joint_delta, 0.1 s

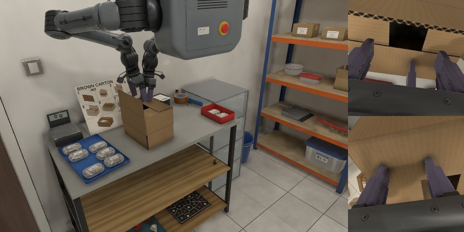R joints 90 3 -126 94 -40 0 83, 395 59 208, -3 24 -97, -99 -12 0, 57. L joints 85 39 -113 126 -61 -18 88, 328 125 257, 2 -16 -99, 99 11 0, 94. Torso joints 670. Base. Camera -770 594 714, 76 -47 -44, -54 -84 -3

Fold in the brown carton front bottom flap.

R498493497493494500503501 L569585514583486550509500 T498 B500500500
